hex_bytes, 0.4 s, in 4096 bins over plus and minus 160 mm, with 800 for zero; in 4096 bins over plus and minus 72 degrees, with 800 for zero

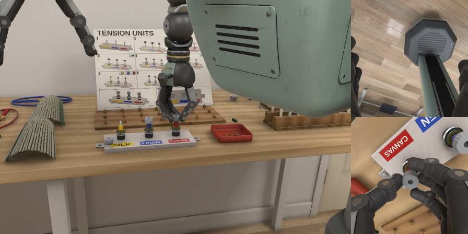R 10 283 805, 0 100 -1, -93 1 37, 16, tips 0 -16 145, 23 7 144, 0 18 147, -23 7 144. L -208 74 514, 0 100 0, 81 0 59, 126, tips 0 76 145, 23 -74 147, 0 -74 147, -23 -74 147. Base. Camera 356, 1 34 94, 100 -2 0

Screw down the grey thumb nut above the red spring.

7FD8028048027F896BD7980079B81480080F80080087181A800811800800800800800800800000800800800800800800800800800800800800800800800
